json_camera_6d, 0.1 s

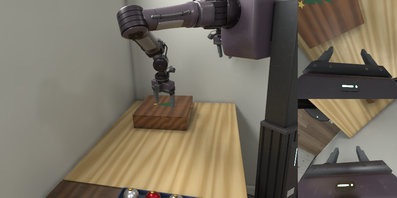R 444 -252 1397, 26 86 44, -55 -24 80, 56. L 78 19 1196, 11 88 45, 72 24 -65, 90. Base. Camera 604, -8 -94 -33
{"right": {"position": [0.444, -0.252, 1.397], "rotation": [-0.792, 0.446, -0.416, -0.554, -0.239, 0.798], "gripper": 0.056}, "left": {"position": [0.078, 0.019, 1.196], "rotation": [0.685, -0.398, 0.610, 0.720, 0.241, -0.651], "gripper": 0.090}, "base": [0.000, 0.000, 0.000]}

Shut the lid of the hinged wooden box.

{"right": {"position": [0.444, -0.252, 1.397], "rotation": [-0.792, 0.446, -0.416, -0.554, -0.239, 0.798], "gripper": 0.056}, "left": {"position": [0.066, 0.022, 1.189], "rotation": [0.648, -0.415, 0.638, 0.753, 0.223, -0.620], "gripper": 0.090}, "base": [0.000, 0.000, 0.000]}
